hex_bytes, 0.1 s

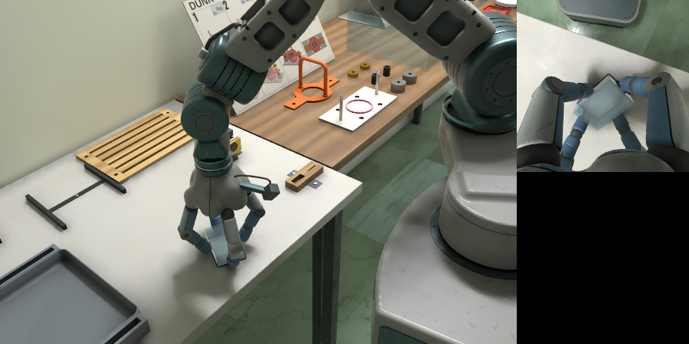R -99 624 646, 0 100 0, -94 0 -35, 47, tips 0 -33 156, 47 0 157, 0 34 157, -47 0 157. Base. Camera 648, -4 60 80, 100 6 0

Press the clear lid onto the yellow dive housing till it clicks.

8018017D9800800800CE18008008007F38007F980080080080E8007F8800800800
